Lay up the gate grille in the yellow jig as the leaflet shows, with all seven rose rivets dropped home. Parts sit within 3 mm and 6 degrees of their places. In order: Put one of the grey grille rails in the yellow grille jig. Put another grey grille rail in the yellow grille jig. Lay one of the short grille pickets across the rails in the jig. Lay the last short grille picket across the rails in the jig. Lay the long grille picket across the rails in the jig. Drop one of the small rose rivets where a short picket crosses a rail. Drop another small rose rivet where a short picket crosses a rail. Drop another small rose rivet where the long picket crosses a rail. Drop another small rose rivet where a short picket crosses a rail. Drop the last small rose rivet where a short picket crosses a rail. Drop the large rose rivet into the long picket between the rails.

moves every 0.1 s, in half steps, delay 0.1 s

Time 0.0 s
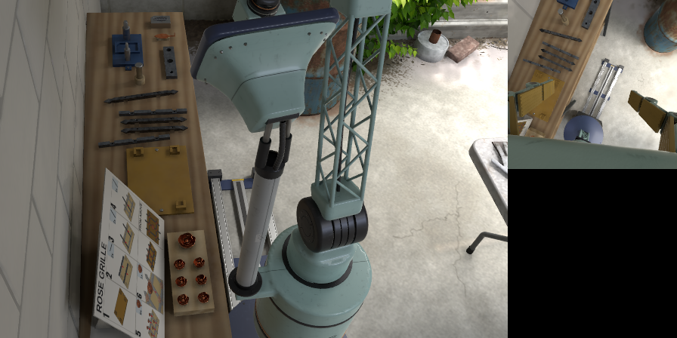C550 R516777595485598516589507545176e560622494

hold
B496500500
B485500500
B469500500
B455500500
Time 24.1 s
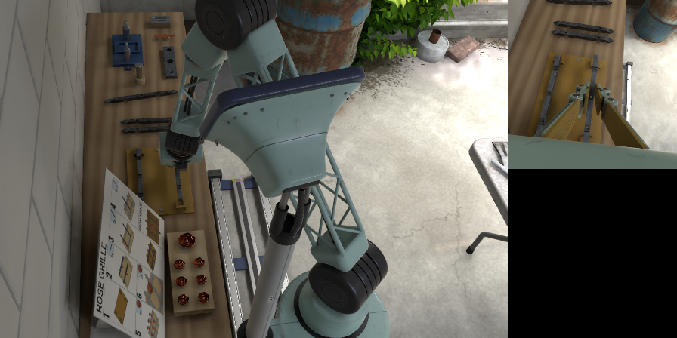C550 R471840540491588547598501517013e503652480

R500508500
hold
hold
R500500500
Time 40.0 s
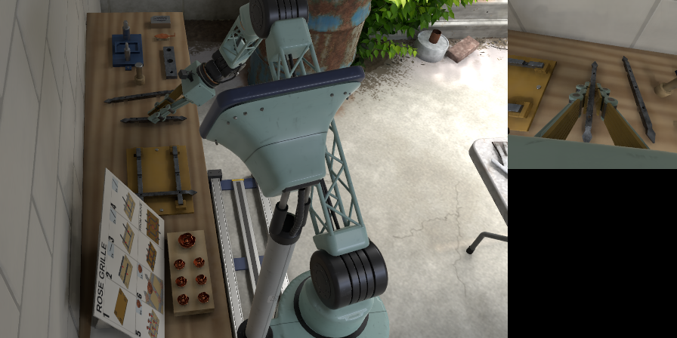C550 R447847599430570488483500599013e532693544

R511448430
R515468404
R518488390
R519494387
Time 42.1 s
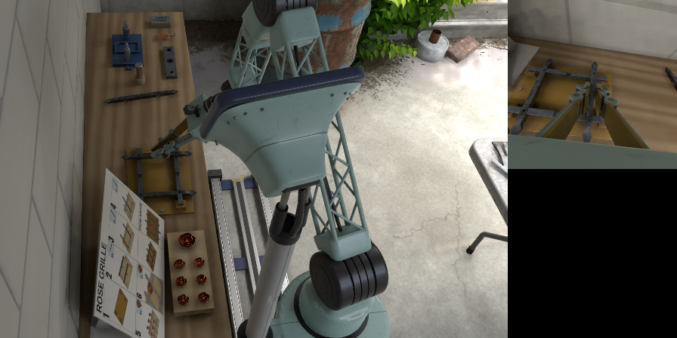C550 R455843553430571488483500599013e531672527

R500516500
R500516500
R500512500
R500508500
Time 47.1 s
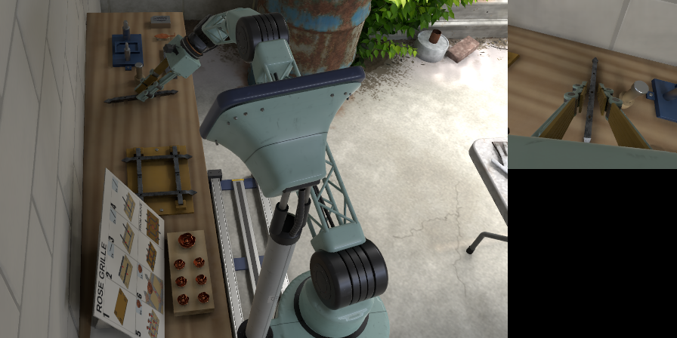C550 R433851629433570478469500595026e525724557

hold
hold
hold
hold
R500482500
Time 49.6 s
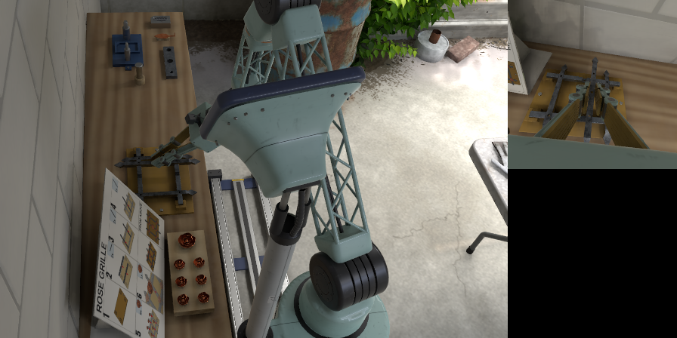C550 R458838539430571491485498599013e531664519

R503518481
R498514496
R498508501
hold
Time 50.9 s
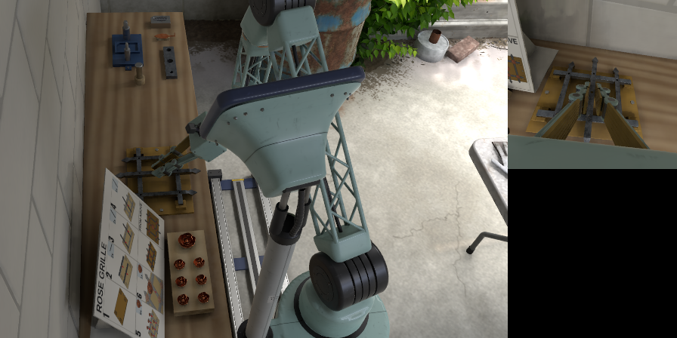C550 R459843534430571489484500599013e529668522

R502514499
R502512499
R500508500
R500502500
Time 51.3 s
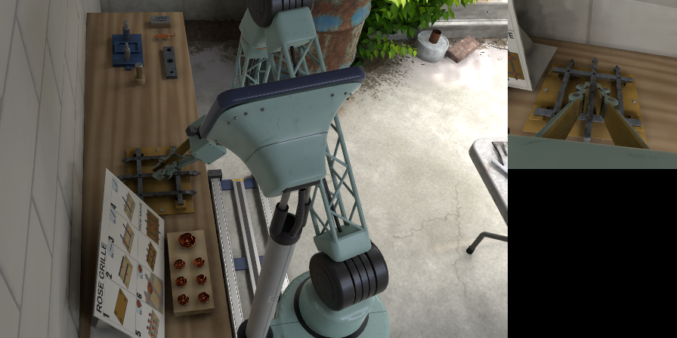C550 R459846534430570489484500599013e528670524

hold
hold
R500502500500500500514
hold
hold
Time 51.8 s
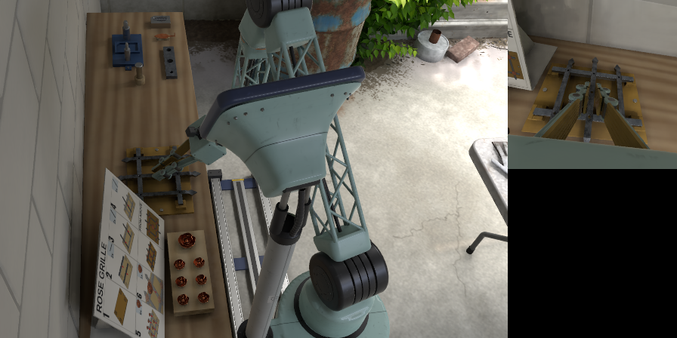C550 R459846535430570489484500599013e528671524

hold
R500496500
R500484500
R501470502
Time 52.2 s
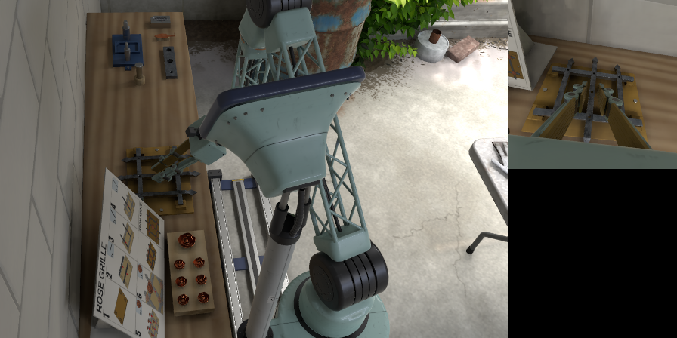C550 R459847535430571489484500599028e528671524

R506456513500506500500
R510452528498512501505
R517460545498522501500
R521476559499532503509
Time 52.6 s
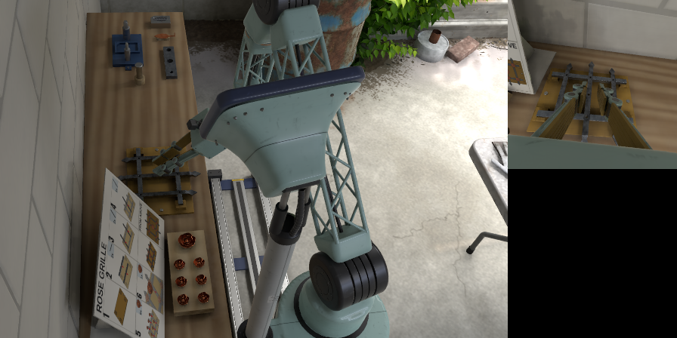C550 R460838537430570491488500599028e531664519

R522488562502536504500
R525494563502538504503
R523498564501538502500
R525498563503540501503
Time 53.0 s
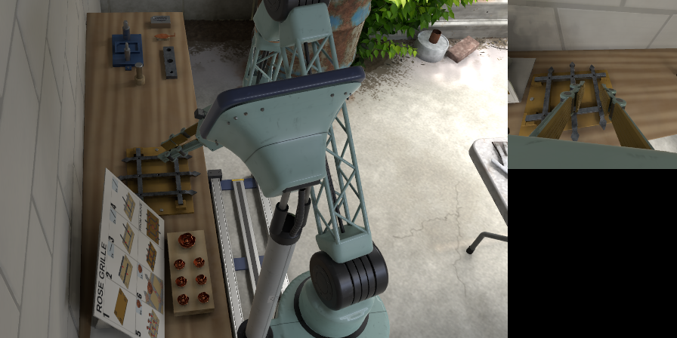C550 R464835549428569507511501599040e536661518

R523500564503540501500
R524500566504538500500
R526500571504536500500
R529498572504532500500
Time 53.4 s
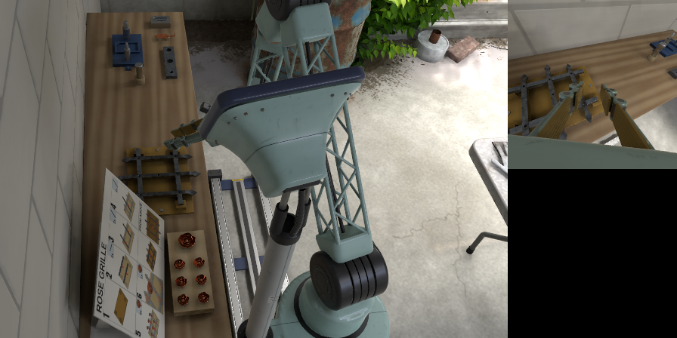C550 R469835563431568526536501593043e537661518

R526498565502522499500
R519500550
R511500530502504499500
hold
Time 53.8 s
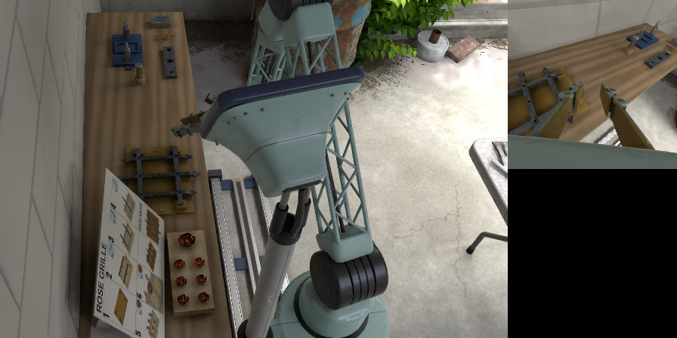C550 R474834576436568536549501587043e539662520

hold
hold
hold
B496500500
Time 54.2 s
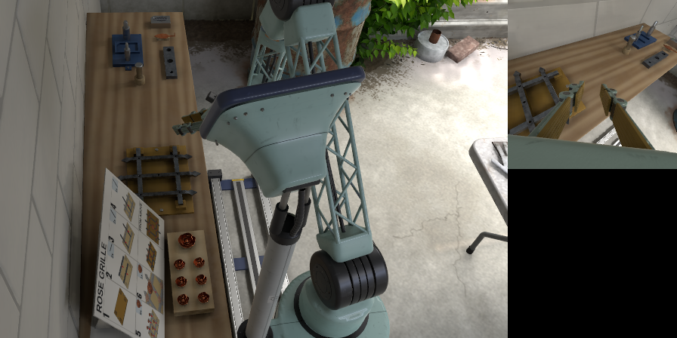C550 R474834577436568537550500587043e539662520

B489500500
B481500500
B473500500
B465500500
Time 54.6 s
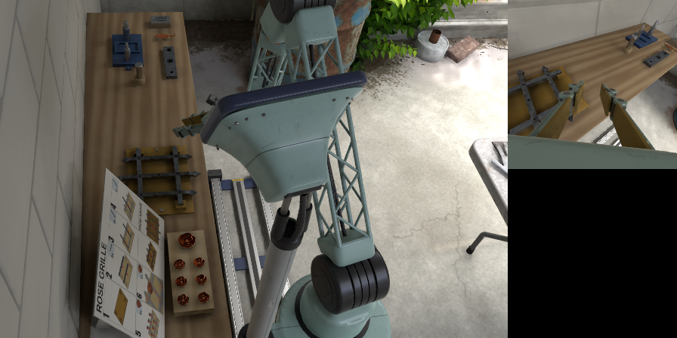C550 R475834573436568537550500587043e539662516

B457500500
B451501500
B445501500
R500500500 B441500500
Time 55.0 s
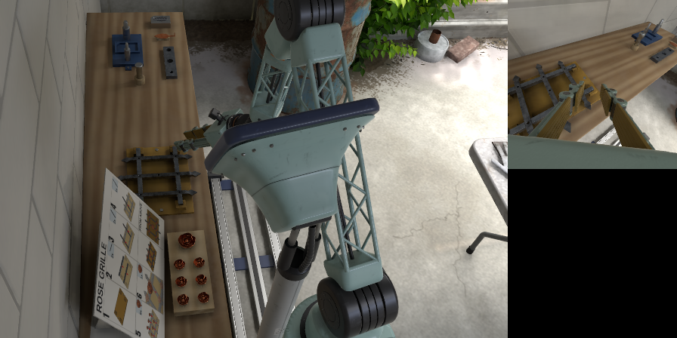C550 R478834557436568537550500587043e542662500

B436499500
B433500500
B431501500
B429500500
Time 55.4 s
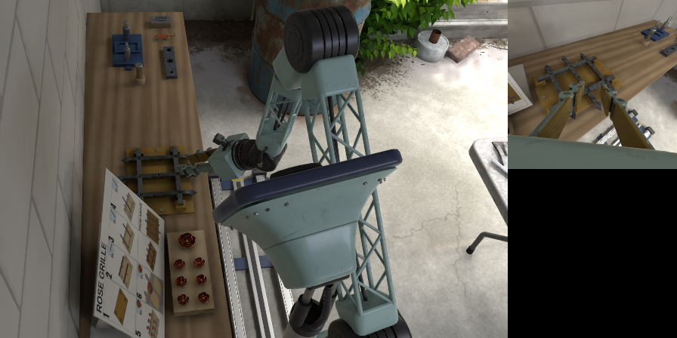C550 R482834532436567537550500587043e547662475

B429500500
B430500500
B431500501
B433500500
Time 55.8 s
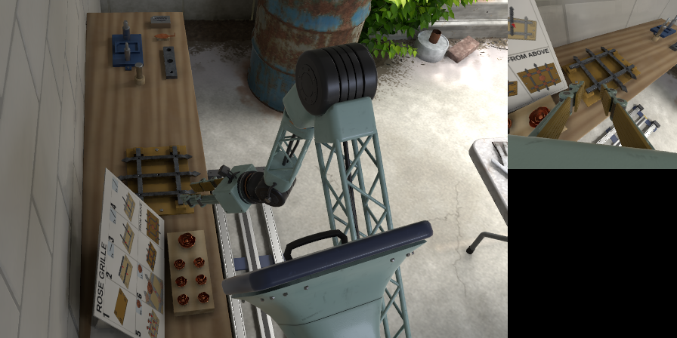C550 R487834503436568537550500587043e552662446

B436500500
B441500500
B446500500
B452500500
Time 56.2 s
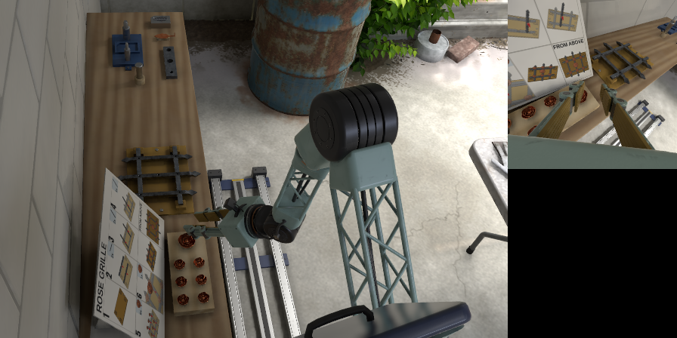C550 R492834477436567537550500587043e556662420

B458500500
B465500500
B472500500
B480500500
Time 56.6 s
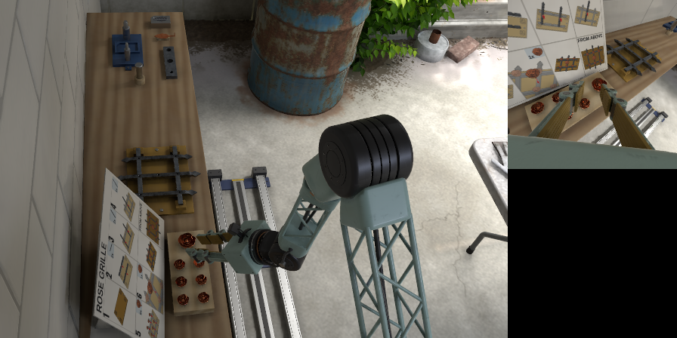C550 R495834459436567537550500587043e559662402

B489500500
hold
hold
hold
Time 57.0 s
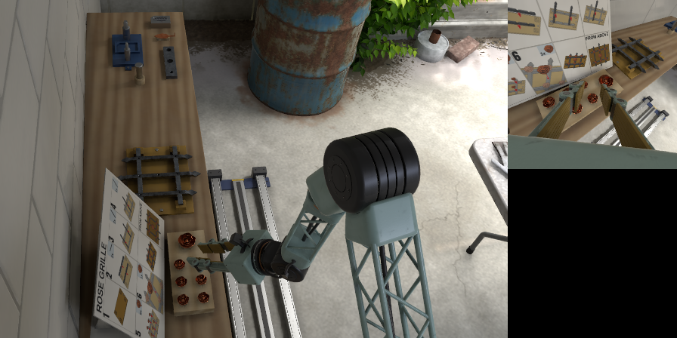C550 R496834453436567537550500587043e560662397

hold
hold
R502514504
R503530507
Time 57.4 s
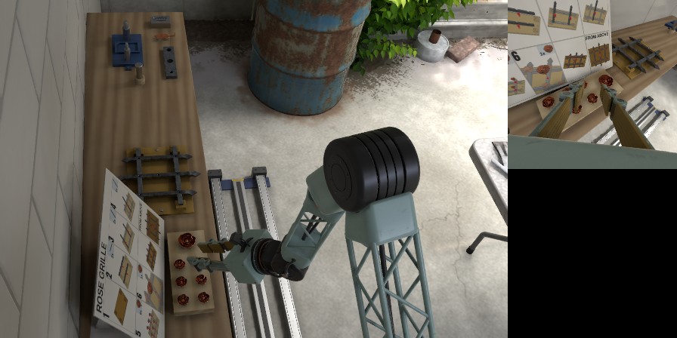C550 R496834454436567537550500587043e560662397

R503540507
R502538504
R501530502
R501522502
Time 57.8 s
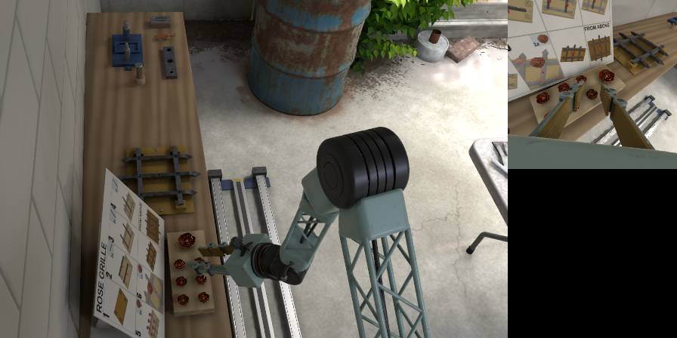C550 R496842455436568537550500587043e559668403

hold
R500504500
hold
R500500500500500500460
R500500500500500500460
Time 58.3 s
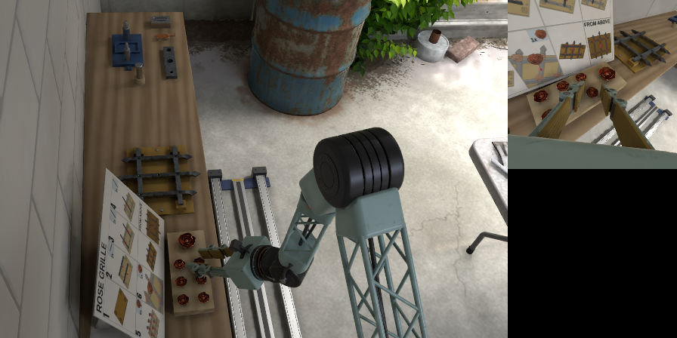C550 R496844455436567537550500587043e558671405

R500500500500500500460
R500500500500500500464
R500500500
hold
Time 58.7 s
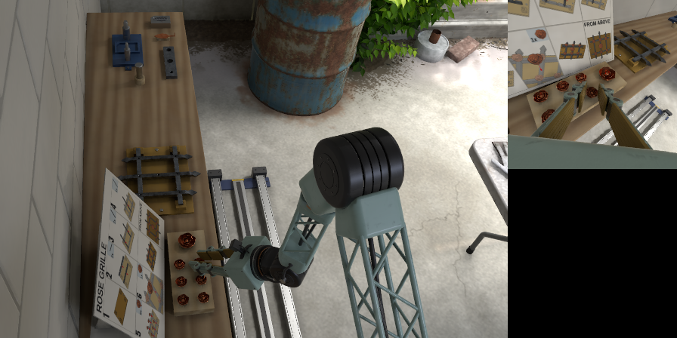C550 R496844455436567537550500587030e558671405

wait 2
R500484500
R499468503
R498454510
R494452522499500498500
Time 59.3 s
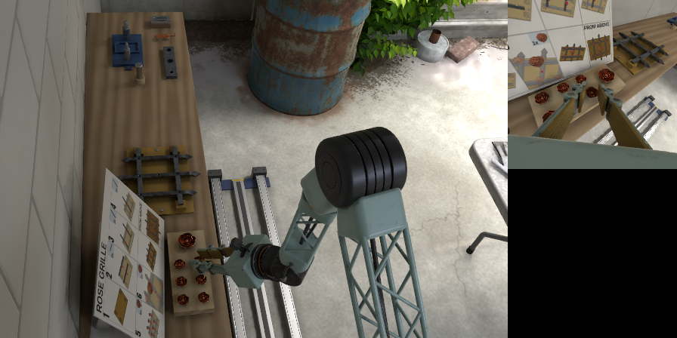C550 R496841455436567537550500587029e559668403

R488460553
R479474583
R473488605
R473492610
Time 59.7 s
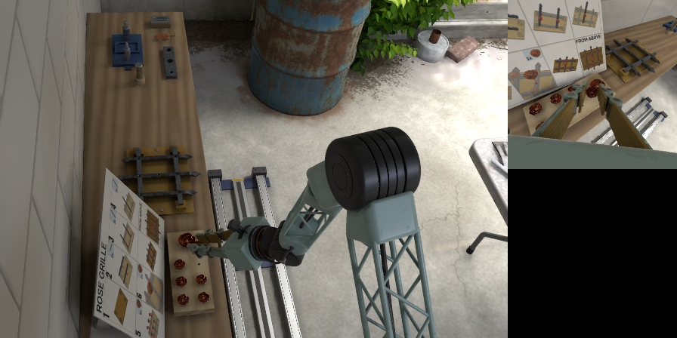C550 R494833465436568536550500587029e561664399

R474496611
R471500610
R471498610
R471500610
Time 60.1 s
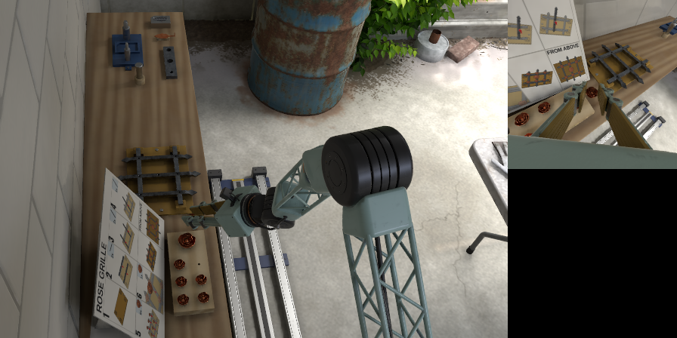C550 R488833488436569535549501587029e561670406

R472500612
R472500612
R471498610
R471498610
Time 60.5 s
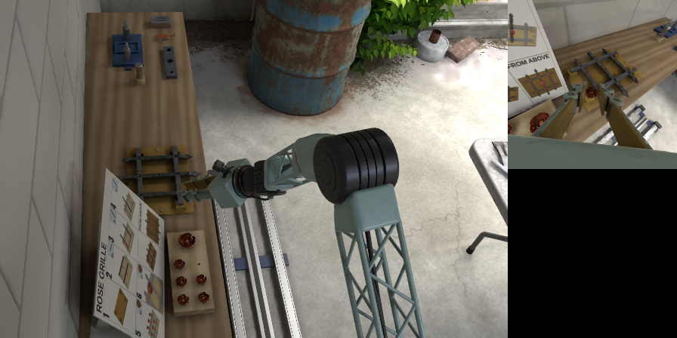C550 R482833510437569535549501587029e560680414

R469498611
R470500613
R470500613
R470502608
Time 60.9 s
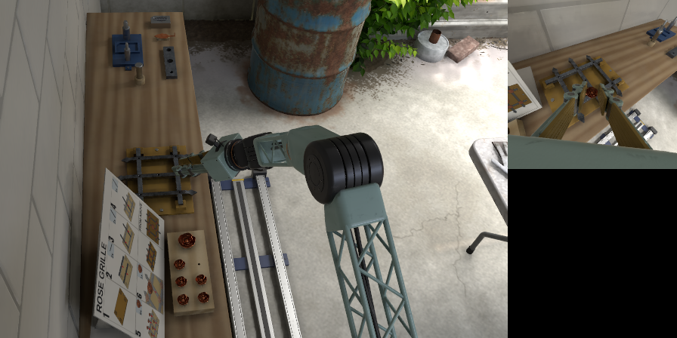C550 R476833533437570534549501587029e558693422

R472506592
R476512571
R483516542
R491518515
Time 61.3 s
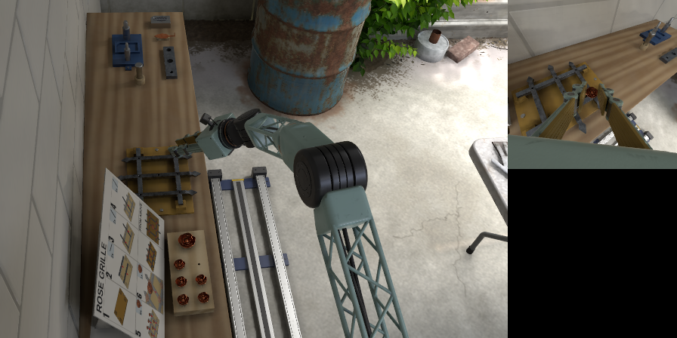C550 R472834552437570535549501587029e556709431

R496512502
R498508496
R498506496
hold
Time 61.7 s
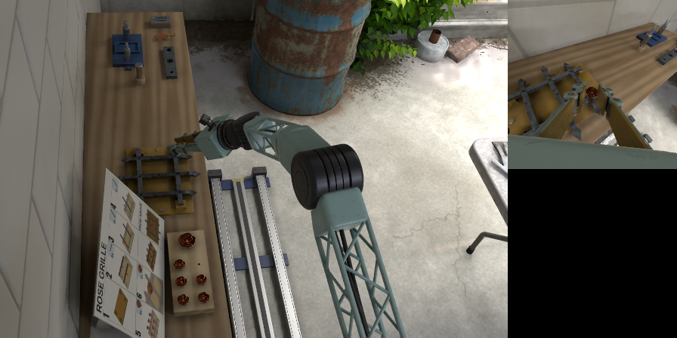C550 R471836555436568537550500586029e556711432

hold
R500502500
hold
hold
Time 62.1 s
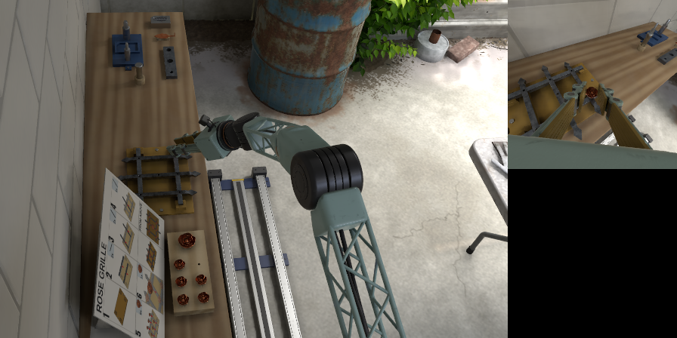C550 R471837554436568537550500587029e556712432

R499502498
R499506498
R497510499
R500512500
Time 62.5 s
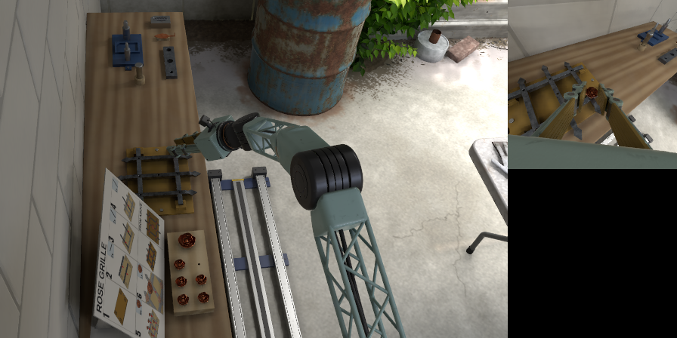C550 R470837554436568537550500587029e556712432

R500516500
R500518500
R500520500
R500518500
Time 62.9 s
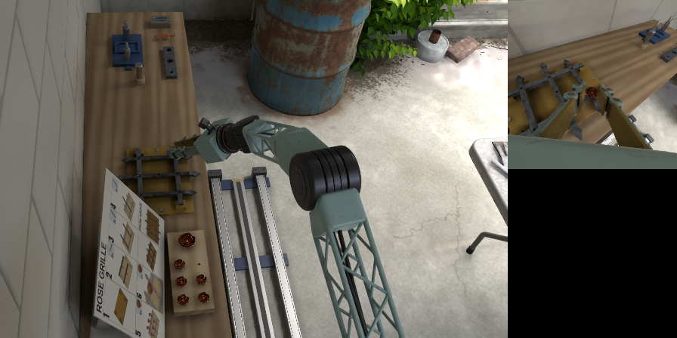C550 R470841554436568537550500587029e555714433

R500510500
hold
hold
R500500500500500500514
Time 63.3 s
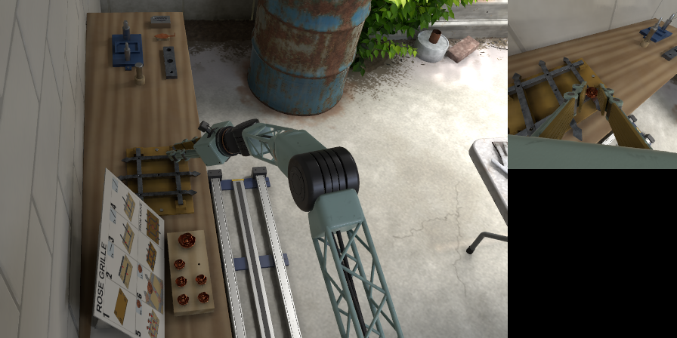C550 R470843554436568537550500587029e555715433

hold
hold
hold
R500498500
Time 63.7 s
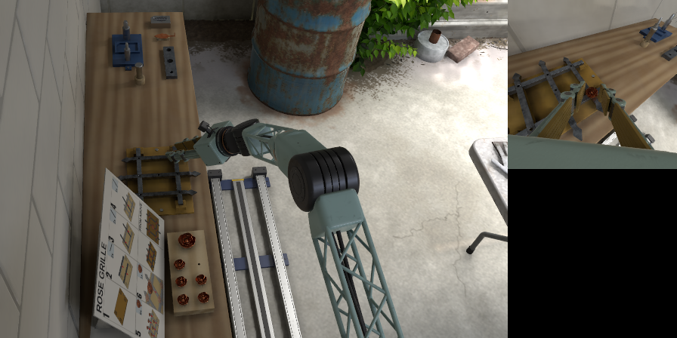C550 R470843554436568537550500587044e555715433

R500484500
R500470496
R503464481
R505470461
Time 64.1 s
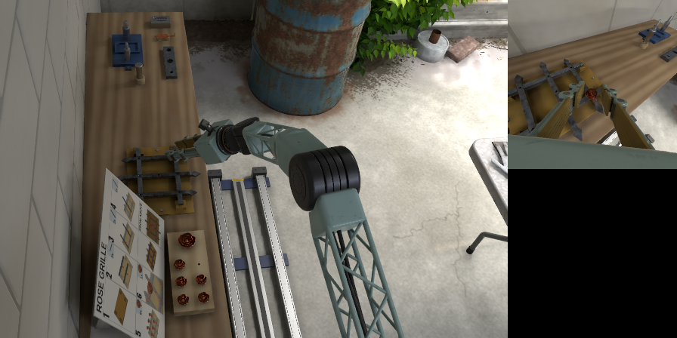C550 R470840554436567537550500587043e555713433

R507482430
R508488403
R512496386
R513500383
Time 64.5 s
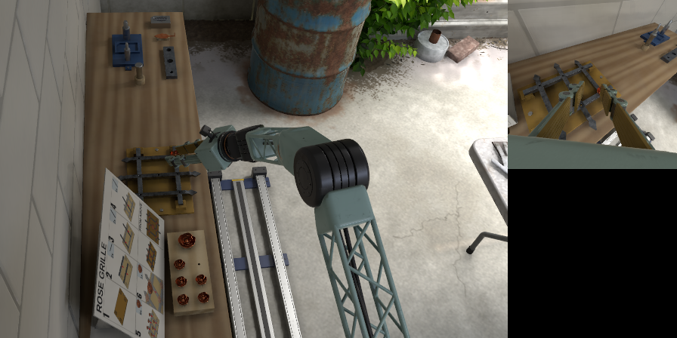C550 R472836541436567538551499586043e556700426

R512502382
R510502381
R510502381
R510504381
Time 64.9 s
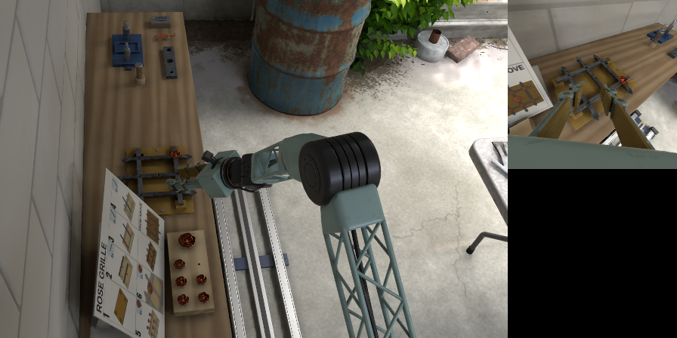C550 R475835517436566539551499586043e555686416

R510502382
R510502382
R510502381
R510504381
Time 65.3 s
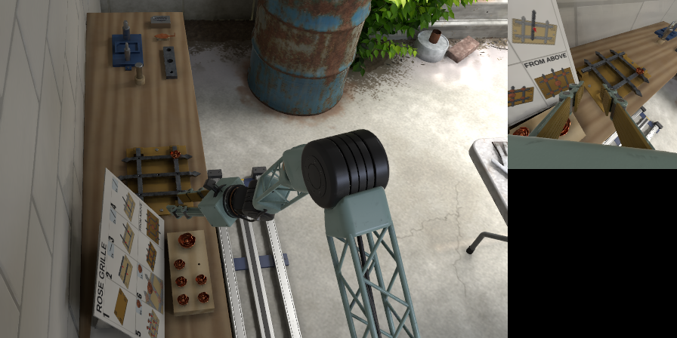C550 R478835493436567539551499586043e554676407

R510502382
R509502383
R508504388
R509508398
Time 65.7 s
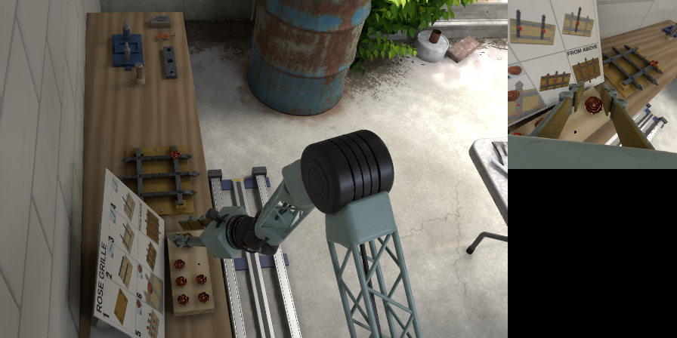C550 R481835469437567539551499586043e552668399

R506512428
R502518458
R500516480
R499508492
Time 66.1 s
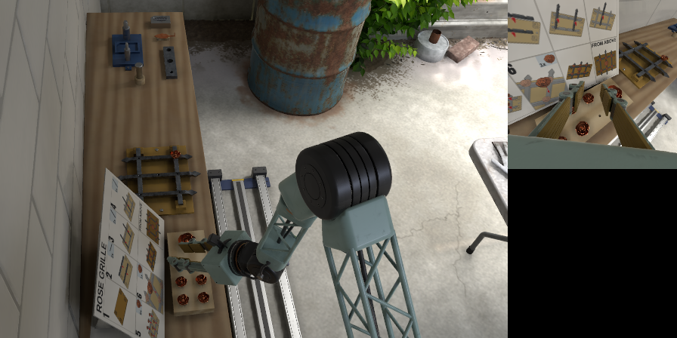C550 R483837454437567538551499586043e549666396

hold
R499502498
hold
hold
